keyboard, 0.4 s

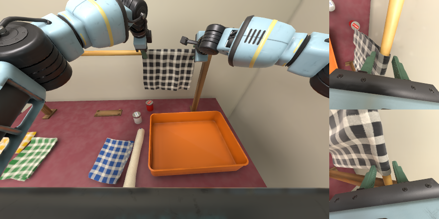R 157 186 608, -1 44 90, -2 -90 44, 42. L -99 184 604, 1 80 61, 1 -61 80, 43. Base. Head 0 45. Camera 1430, 0 70 71, 100 0 0

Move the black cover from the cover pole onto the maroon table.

R> a1 f1 w2 L> f3 w2
